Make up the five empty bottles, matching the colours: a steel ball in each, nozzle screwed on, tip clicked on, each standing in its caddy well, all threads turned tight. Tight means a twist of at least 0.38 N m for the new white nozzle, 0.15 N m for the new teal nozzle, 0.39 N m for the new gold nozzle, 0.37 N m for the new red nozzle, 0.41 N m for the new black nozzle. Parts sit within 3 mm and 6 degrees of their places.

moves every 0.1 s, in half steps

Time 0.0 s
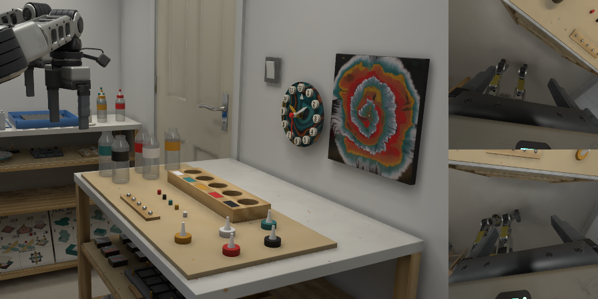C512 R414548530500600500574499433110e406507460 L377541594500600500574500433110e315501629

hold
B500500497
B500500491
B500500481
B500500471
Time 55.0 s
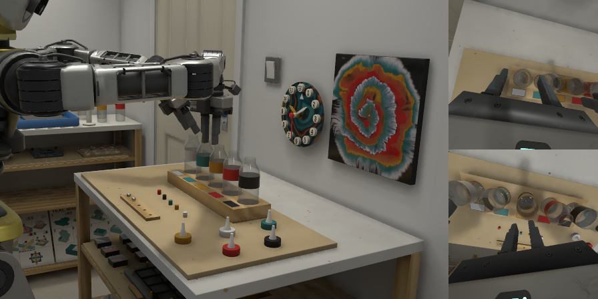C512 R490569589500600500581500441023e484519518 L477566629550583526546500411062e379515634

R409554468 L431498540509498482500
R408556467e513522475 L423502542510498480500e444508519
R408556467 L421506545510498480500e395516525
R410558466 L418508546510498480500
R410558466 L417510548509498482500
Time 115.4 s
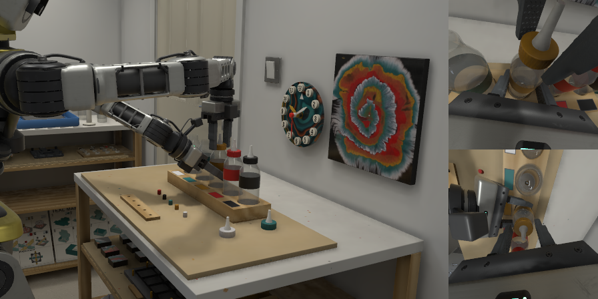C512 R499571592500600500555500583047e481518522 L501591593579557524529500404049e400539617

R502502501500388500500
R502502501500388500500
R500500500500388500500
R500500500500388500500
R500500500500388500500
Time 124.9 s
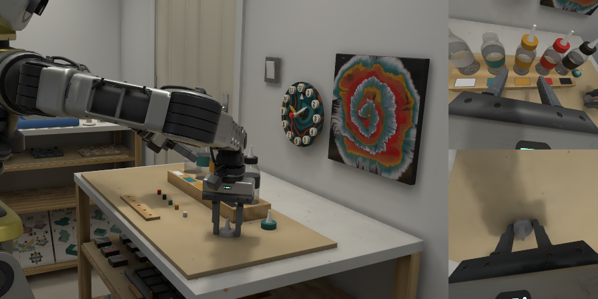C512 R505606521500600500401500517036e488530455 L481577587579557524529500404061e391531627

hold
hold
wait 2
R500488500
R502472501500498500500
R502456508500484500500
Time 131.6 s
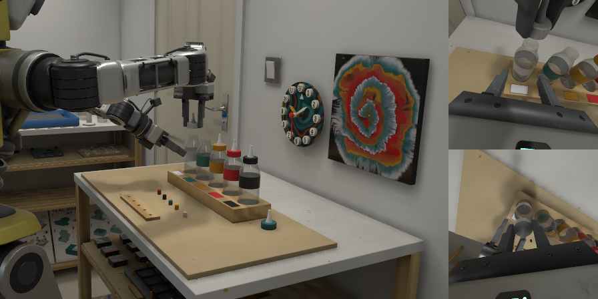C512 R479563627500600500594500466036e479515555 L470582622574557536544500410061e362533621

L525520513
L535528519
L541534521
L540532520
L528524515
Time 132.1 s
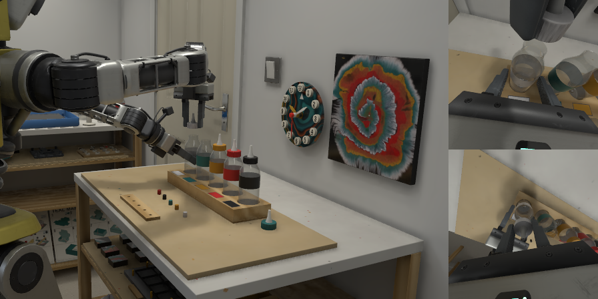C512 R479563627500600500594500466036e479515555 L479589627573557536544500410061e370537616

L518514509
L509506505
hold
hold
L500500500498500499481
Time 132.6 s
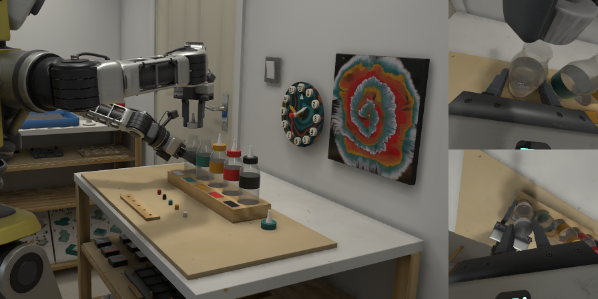C512 R479563627500600500594500466036e479515555 L482591628574557536544500410061e372538614

hold
L500500500500500500500
hold
hold
L500502500
L502506501
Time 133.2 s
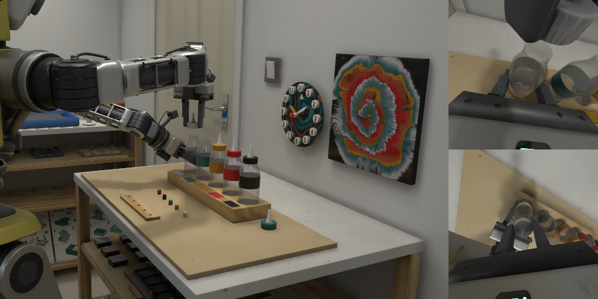C512 R479563627500600500594500466036e479515555 L482591628574557536544500410049e372539614

hold
hold
hold
R502510501499488502500
R503520502499476502500
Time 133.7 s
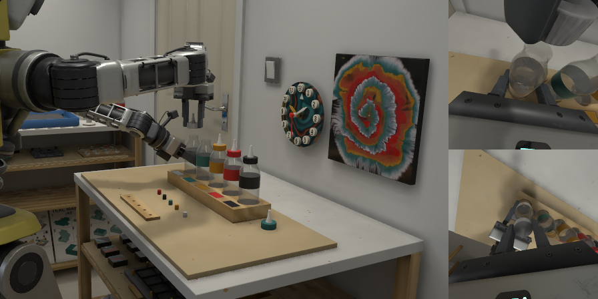C512 R479563627500600500595500469036e479515555 L482591628574557536544500410049e372539614

R503526502500474500500
R503526502501480498500
R504524500500490500500
R502522501
R500514500
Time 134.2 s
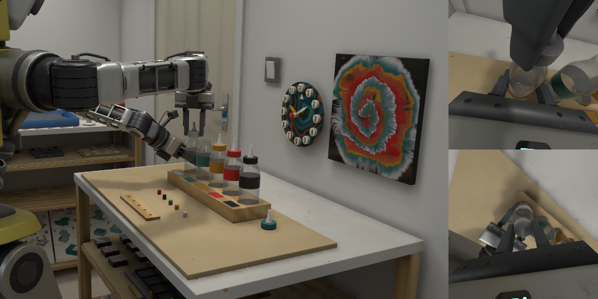C512 R479570627500600500599500483036e479518556 L482591628574557536544500410049e372539614

hold
hold
hold
R502504501501546503500
R502504501501592503500
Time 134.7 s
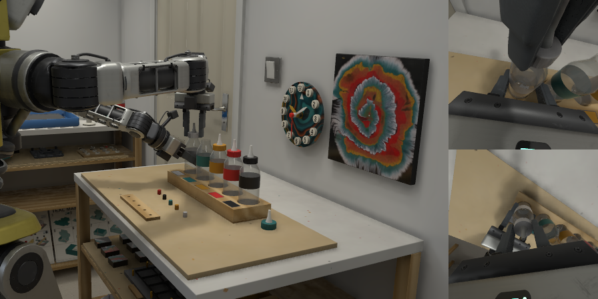C512 R480570627500600500593500462036e479518555 L482591628574557536544500410049e372539614

R502504501500612500500
R499504502500614500500
R500504500500614500500
R502504501502612501500
R502504501502614501500
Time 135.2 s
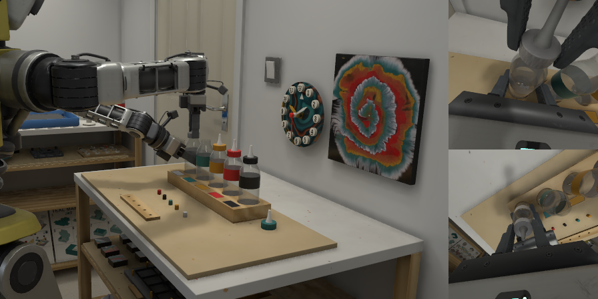C512 R479570627500600500515500401036e479518555 L482591628574557536544500410049e372539614

R502504501500614500500
R500504500500614500500
R500504500500614500500
R500504500500614500500
R500504500500614500500
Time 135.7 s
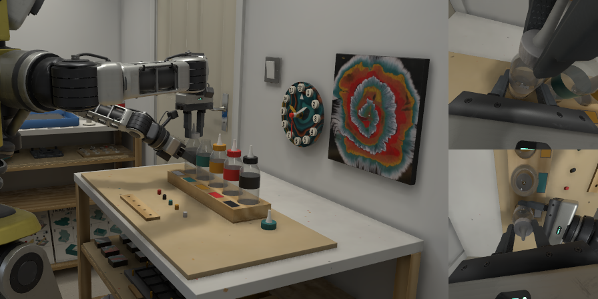C512 R479570627500600500422500437036e479519555 L482591628574557536544500410049e372539614

R500504500500614500500
R500504500500614500500
R500504500500614500500e501492498
R500504500500614500500
R500504500500614500500
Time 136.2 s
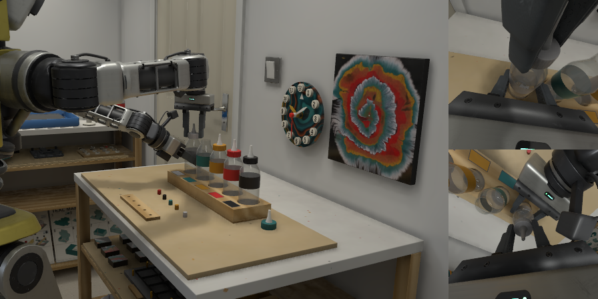C512 R479571627500600500407500536036e479518555 L482591628574557536544500410049e372539614

R500504500499612502500
R500504500499612502500
R500504500500614500500
R499504502499614502500
R500504500499612502500
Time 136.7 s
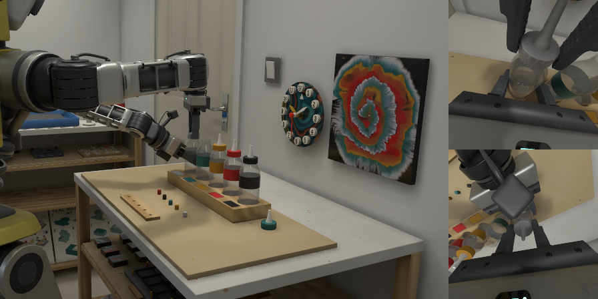C512 R479571627500600500484500599036e479517555 L482591628574557536544500410049e372539614

R500502500499612502500
R500502500499612502500
R500502500499612502500
R500504500499612502500
R500502500499612502500
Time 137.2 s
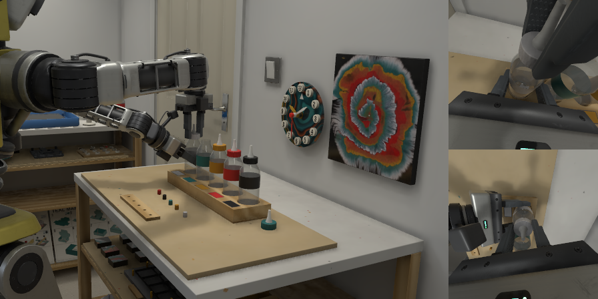C512 R479571627500600500577500564036e479517555 L482591628574557536544500410049e372539614

R500502500499606502500
R500502500499566502500
R498502499499524502500
hold
hold
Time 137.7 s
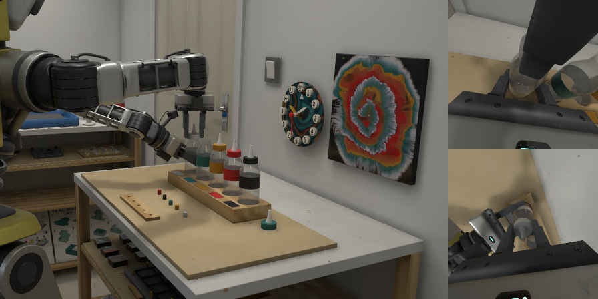C512 R479571627501600500596499528036e479517555 L482591628574557536544500410049e372539614

R500502500499500502511
hold
hold
hold
R499500502500492500500
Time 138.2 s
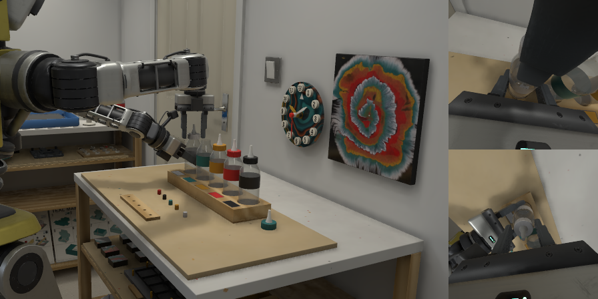C512 R479571627500600500596500529047e479517555 L482591628574557536544500410049e372539614

R500500500500454500500
R500500500502412501500
R502502501502392501500
R502502501500388500500
R500502500500388500500
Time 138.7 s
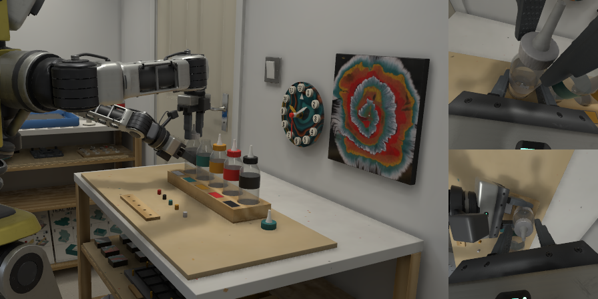C512 R479571627500600500542500591047e479518555 L482591628574557536544500410049e372539614

R500500500500388500500
R503500499501388498500
R502500501501388498500
R500502500500388500500
R500502500500388500500
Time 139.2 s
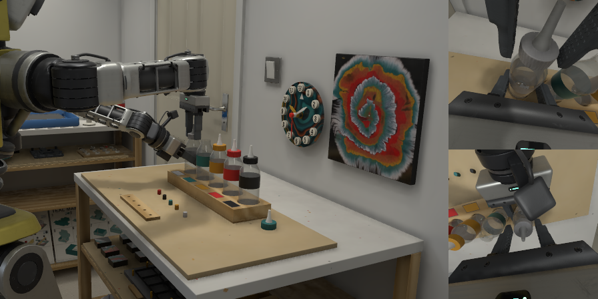C512 R479571627500600500443500582047e479518555 L482591628574557536544500410049e372539614

R502500501500388500500
R502500501500388500500
R500500500500388500500
R500502500502388501500
R502500501502388501500
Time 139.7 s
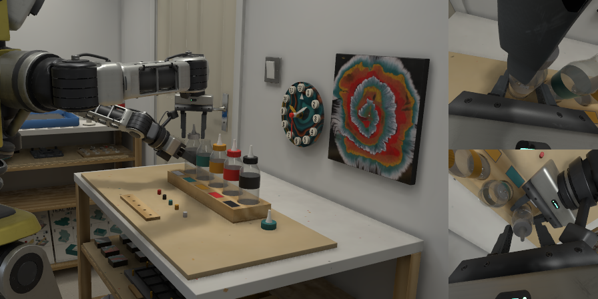C512 R479571627500600500400500492047e479519555 L482591628574557536544500410049e372539614

R502500501500388500500
R500500500500388500500
R500502500500388500500
R502502501500388500500
R502502501500396500500
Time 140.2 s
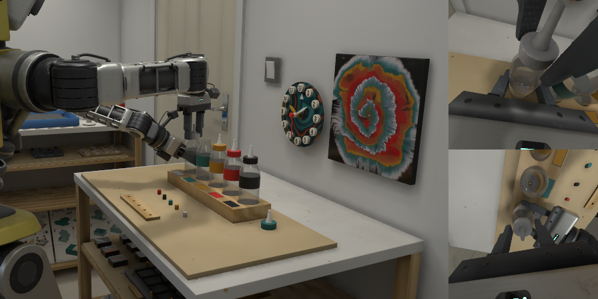C512 R479571627500600500456500410047e479519555 L482591628574557536544500410049e372539614

R500500500500434500500
R500500500500476500500
hold
R502500501500500500478
hold
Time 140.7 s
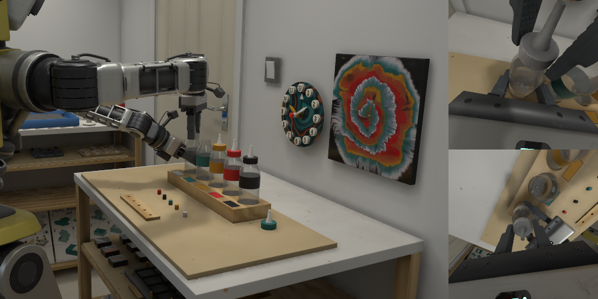C512 R479571627500600500475500403036e479519555 L482591628574557536544500410049e372539614

hold
hold
R500502500500508500500
R500502500500546500500
R500502500500586500500
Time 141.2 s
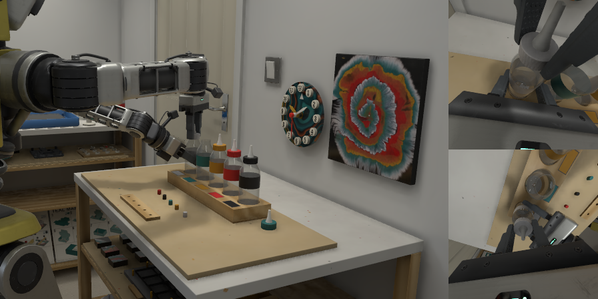C512 R479571627500600500453500412036e479519555 L482591628574557536544500410049e372539614

R500502500500606500500
R500502500499610502500
R500502500499610502500
R498502499499610502500
R498502499499608502500
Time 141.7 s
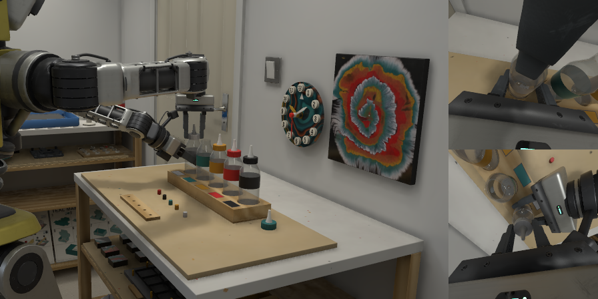C512 R479571627500600501400500493036e479519555 L482591628574557536544500410049e372539614

R498502499499608502500e500490500
R498502499499610502500
R498502499499610502500
R498502499499610502500
R497502501499610502500
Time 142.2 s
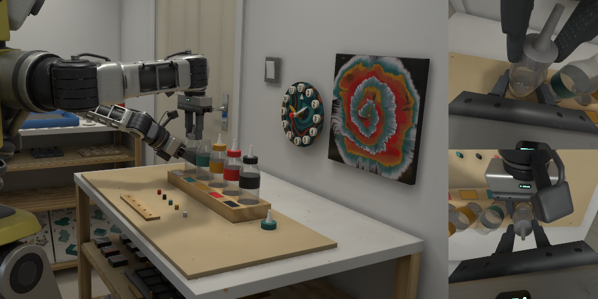C512 R480571627501600501442500581036e480518555 L482591628574557536544500410049e372539614

R497502501499610502500
R497502501499610502500
R497502501499610502500
R497502501499608502500
R497502501501608503500
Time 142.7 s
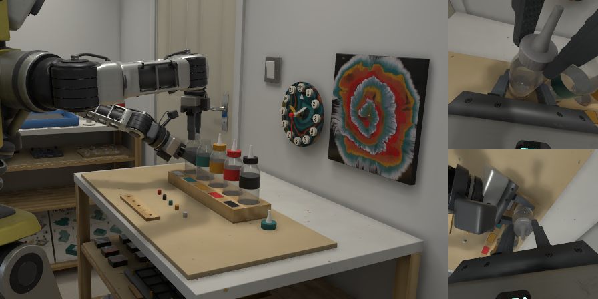C512 R480572627501600500538500593036e479517555 L482591628574557536544500410049e372539614

R497502501501602503500
R497502501501568503500
hold
L499506502499496502504
hold
hold
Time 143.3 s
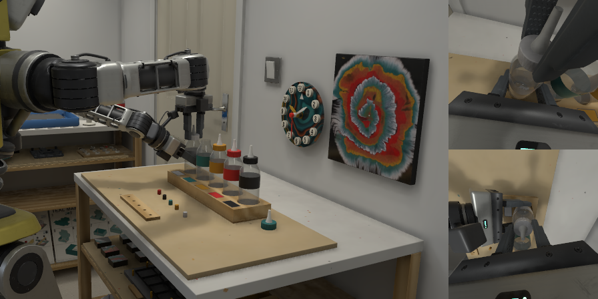C512 R479572627500600500569500572036e479517555 L482591628575557535542500409049e372539614

hold
R501502503499504502514 L499506502499496502512
hold
R499502502
hold
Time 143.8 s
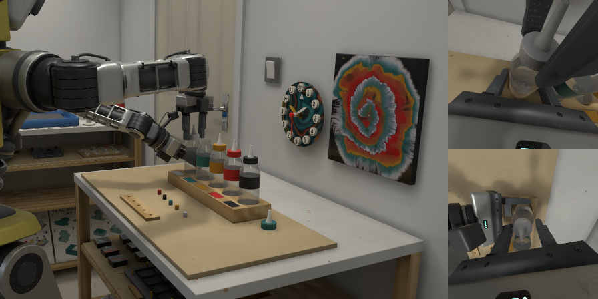C512 R480572627500600499570501571050e479517555 L482592628574557536544500410061e372539614

R497492501 L498496499
R497480501 L492494498
R498460499502498501500 L482488491e485488512
R502438497503492499503 L471478487e476480520
R504434482501482498500 L464472483e469480523
